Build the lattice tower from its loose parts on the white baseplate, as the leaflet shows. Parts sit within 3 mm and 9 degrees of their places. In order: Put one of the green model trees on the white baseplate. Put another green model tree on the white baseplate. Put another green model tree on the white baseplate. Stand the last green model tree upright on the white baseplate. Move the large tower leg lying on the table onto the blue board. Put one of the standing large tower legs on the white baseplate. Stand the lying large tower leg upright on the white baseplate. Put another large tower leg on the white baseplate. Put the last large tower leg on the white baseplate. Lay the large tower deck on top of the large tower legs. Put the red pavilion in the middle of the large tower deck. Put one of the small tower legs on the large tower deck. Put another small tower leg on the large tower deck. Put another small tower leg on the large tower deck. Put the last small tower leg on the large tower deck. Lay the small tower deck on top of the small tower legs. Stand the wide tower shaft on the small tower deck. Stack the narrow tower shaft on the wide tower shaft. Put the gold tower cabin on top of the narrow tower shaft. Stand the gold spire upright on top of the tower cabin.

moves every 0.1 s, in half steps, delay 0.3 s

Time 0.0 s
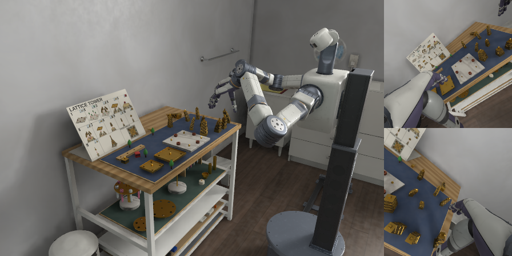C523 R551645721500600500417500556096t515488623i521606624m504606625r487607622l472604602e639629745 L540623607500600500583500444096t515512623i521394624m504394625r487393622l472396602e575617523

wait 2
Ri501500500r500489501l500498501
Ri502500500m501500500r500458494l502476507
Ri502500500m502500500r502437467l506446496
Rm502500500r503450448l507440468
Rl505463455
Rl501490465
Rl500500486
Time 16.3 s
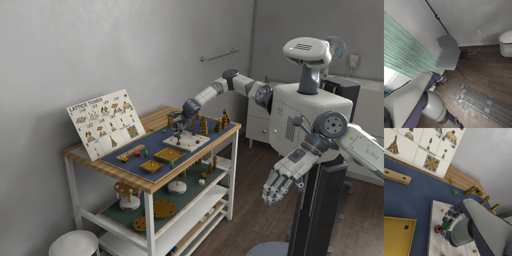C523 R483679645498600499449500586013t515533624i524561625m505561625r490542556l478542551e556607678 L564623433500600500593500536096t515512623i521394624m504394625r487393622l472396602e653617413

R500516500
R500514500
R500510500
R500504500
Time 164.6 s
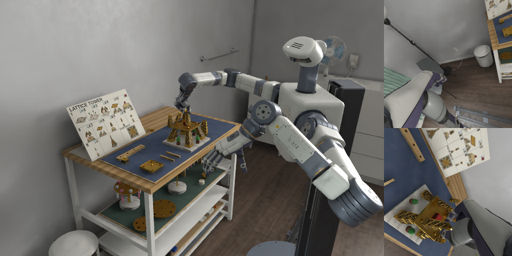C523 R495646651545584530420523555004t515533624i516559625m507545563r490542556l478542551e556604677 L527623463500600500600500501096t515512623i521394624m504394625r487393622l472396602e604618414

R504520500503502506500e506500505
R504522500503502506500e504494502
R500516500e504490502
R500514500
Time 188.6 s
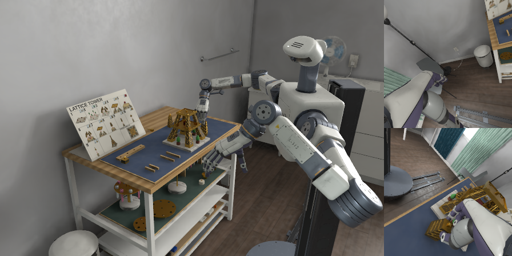C523 R520675687500600500476500403013t515527624i516566625m506544572r490540565l479539558e599611696 L527623463500600500600500501096t515512623i521394624m504394625r487393622l472396602e604618414

R498428498m500500497r500500497l500500498
R496410496m500500497r500500497l500500498
R494398495
R491392491500504500500m500500497r500501498l500501498
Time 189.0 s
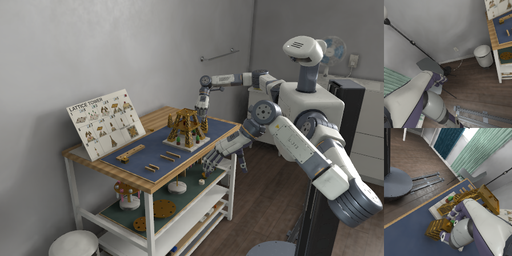C523 R520668687500600500476500403012t515528624i516566625m506544569r490540561l479540555e600610696 L527623463500600500600500501096t515512623i521394624m504394625r487393622l472396602e604618414

R485392487500510500500
R480394480500516498500
R474396475500520498500m500501498r499501499l500501499
R463406464500522500500e464488495 Le500500498
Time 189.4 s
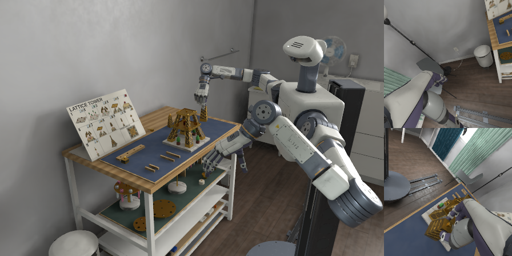C523 R519648686500600500474500403012t515528624i516566625m506544565r490540558l479540552e600609696 L527623463500600500600500501096t515512623i521394624m504394625r487393622l472396602e604618414

R452416453500522500500
R439436442500520500500r500501499
R430456433500520500500
R428474431500520500500
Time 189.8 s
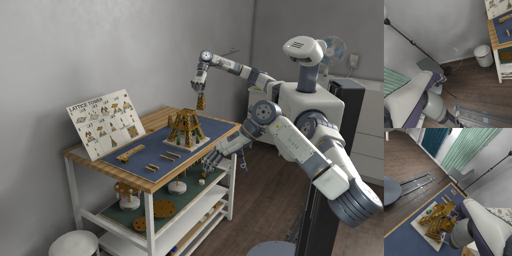C523 R513629680500600501462501408013t515528624i516566625m506545563r490541557l478542551e595608695 L527623463500600500600500501096t515512623i521394624m504394625r487393622l472396602e604618414

R432482435500520500500
R448498451500516500500
R465512465500512502500
R484516482
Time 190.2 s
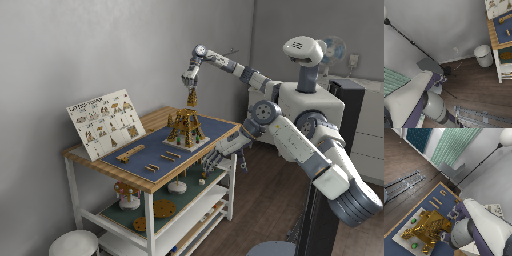C523 R500621667501600501449501414013t515528624i516566625m506545563r490542556l478542551e584605692 L527623463500600500600500501096t515512623i521394624m504394625r487393622l472396602e604618414

hold
hold
hold
hold
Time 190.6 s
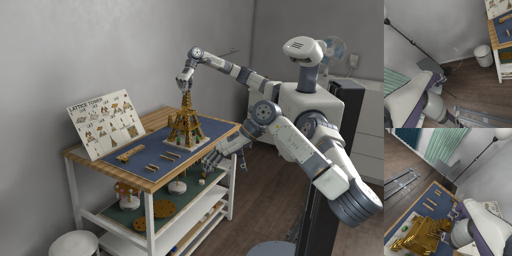C523 R494623661500600501443501418013t515528624i516566625m506545563r490542556l478542551e578605690 L527623463500600500600500501096t515512623i521394624m504394625r487393622l472396602e604618414

R500510500
R500518502500502502500
R500522502
R502518502
R500516500
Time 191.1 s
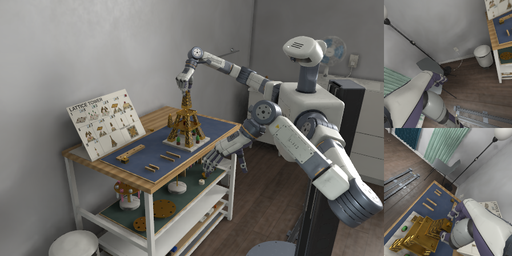C523 R494623661500600501444500417013t515528624i516566625m506545563r490542556l478542551e579606690 L527623463500600500600500501096t515512623i521394624m504394625r487393622l472396602e604618414

R500514498
R500514498
R500514500
hold
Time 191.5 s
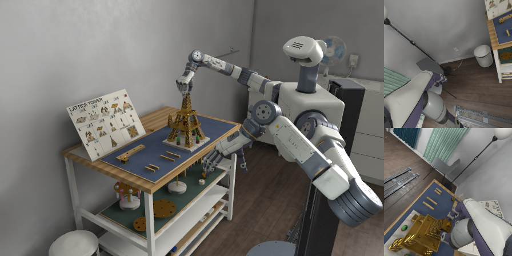C523 R494627662499600500443500418013t515528624i516566625m506545563r490542556l478542551e581607691 L527623463500600500600500501096t515512623i521394624m504394625r487393622l472396602e604618414

hold
R500502500
hold
hold
